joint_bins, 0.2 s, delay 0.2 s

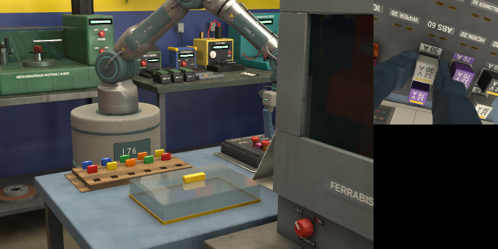R joints -34 45 84 0 51 35, 555 353 69, 0 -1 -100, 1 100 -1, 27. Torso joints 222. Base. Camera 1811 -702 499, -85 48 -24, 49 87 0

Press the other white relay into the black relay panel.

128 130 128 128 127 128 0 128 128 128 128
